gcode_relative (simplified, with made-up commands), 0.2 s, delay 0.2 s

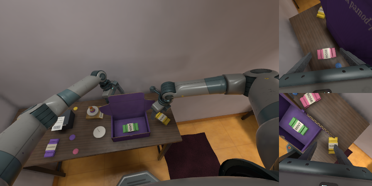R 495 -196 101, 9 7 -99, 49 -87 -2, 74. L 637 21 78, -17 -40 -90, -92 39 0, 125. Base. Camera 132 -14 804, 62 -11 -78, -18 -98 0

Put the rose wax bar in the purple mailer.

T1 G91 G1 X-0.1 Y-6.7 Z-3.0 A0.0 B-0.3 C1.1 S74.2
T2 G91 G1 X0.0 Y-0.3 Z0.0
